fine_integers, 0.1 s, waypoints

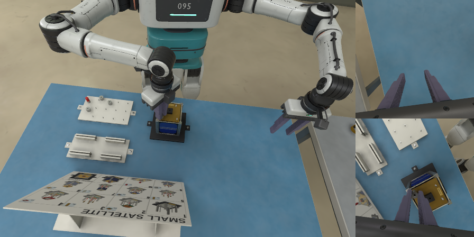R 457 -105 995, 0 0 -100, -66 75 0, 17. L 558 350 989, 0 0 -100, -20 -98 0, 52. Base. Camera 834 -138 1603, -50 13 -86, 12 99 8
45703,-10540,99522,11138,-29319,0,1672,55841,34956,98883,-31234,3186,55,5184,0,0,0

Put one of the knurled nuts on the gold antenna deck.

45696,-10572,99413,11136,-29313,15,12,55837,34944,98896,-31214,3173,-74,5184,43,8,3
